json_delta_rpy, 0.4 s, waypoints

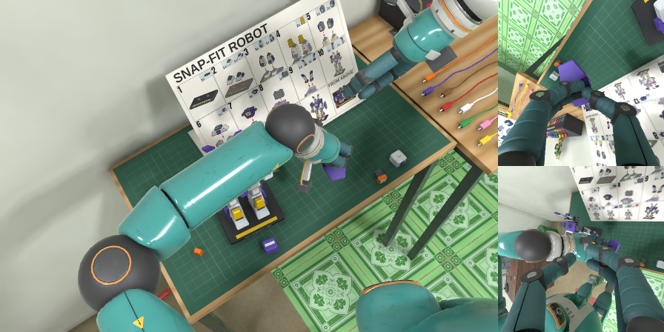R 429 -162 381, 30 58 -76, 22 -81 -54, 14, tips 0 -16 145, 12 15 146, -12 16 146. L 450 -132 171, 10 -41 -91, 79 59 -18, 2, tips 0 9 144, 12 -3 143, -12 -17 147. Base. Camera 142 136 898, 46 -16 -88, -52 -84 -12

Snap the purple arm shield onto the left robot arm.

{"right": {"position": {"x": 8.8, "y": 18.1, "z": -48.0}, "rotation": {"roll": -0.3, "pitch": -0.4, "yaw": -0.5}, "grip": 0.12, "thumb": {"thumb_x": 0.0, "thumb_y": -0.2, "thumb_z": 0.0}, "index": {"index_x": 0.0, "index_y": 0.3, "index_z": 0.1}, "middle": {"middle_x": 0.0, "middle_y": 0.1, "middle_z": 0.0}}, "left": {"position": {"x": 7.3, "y": 30.8, "z": 90.0}, "rotation": {"roll": -13.1, "pitch": -18.9, "yaw": -14.8}, "grip": 0.00, "thumb": {"thumb_x": 0.0, "thumb_y": -9.0, "thumb_z": -3.9}, "index": {"index_x": 0.0, "index_y": 0.8, "index_z": -0.2}, "middle": {"middle_x": 0.0, "middle_y": 14.0, "middle_z": -4.9}}, "base": {"forward": 0.3, "left": 0.3, "turn_left": 0.0}}
